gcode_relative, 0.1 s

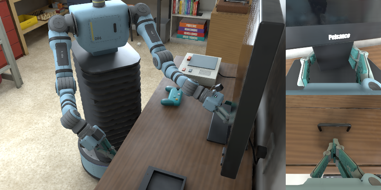R 605 -150 169, 53 54 -65, -72 70 0, 0. L 716 347 293, 81 52 -26, 54 -84 0, 82. Camera 1260 -306 939, -75 32 -58, 40 92 -1

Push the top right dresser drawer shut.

T1 G91 G1 X-6.5 Y-4.7 Z0.0 A0.0 B0.0 C0.0 S0.3
T2 G91 G1 X-0.5 Y1.0 Z0.0 A0.0 B0.0 C0.0 S72.5
